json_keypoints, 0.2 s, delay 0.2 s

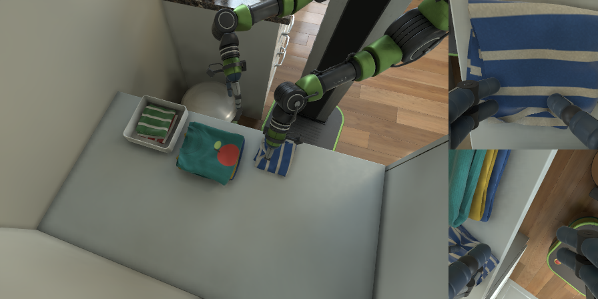R 405 -295 110, 30 23 -93, -74 -56 -37, 63, tips 0 -40 146, 12 40 147, -12 40 147. L 496 -111 29, -2 0 -100, 100 4 -2, 46, tips 0 32 145, 12 -31 146, -12 -31 146. Base. Camera 847 -91 831, -32 -20 -93, -43 90 -5
{"right": {"points": [369.4, -322.2, 221.2, 435.8, -271.4, 125.5, 374.4, -318.4, 94.4], "thumb": [0.0, -40.4, 145.9], "index": [11.5, 40.1, 146.8], "middle": [-11.5, 39.9, 147.1]}, "left": {"points": [498.3, -110.3, 149.3, 529.2, -109.2, 28.8, 463.2, -112.1, 29.9], "thumb": [0.0, 32.4, 145.2], "index": [11.5, -30.5, 146.5], "middle": [-11.5, -31.1, 146.0]}, "base": [0.0, 0.0, 0.000]}

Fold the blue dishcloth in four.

{"right": {"points": [369.4, -322.0, 221.2, 436.0, -271.2, 125.5, 374.3, -318.7, 94.2], "thumb": [0.0, -40.7, 145.9], "index": [11.5, 40.5, 146.9], "middle": [-11.5, 40.3, 147.1]}, "left": {"points": [490.1, -113.6, 154.2, 522.0, -110.9, 33.8, 455.9, -116.3, 34.5], "thumb": [0.0, 32.5, 145.2], "index": [11.5, -30.7, 146.4], "middle": [-11.5, -31.2, 145.9]}, "base": [-0.2, 0.0, 0.000]}
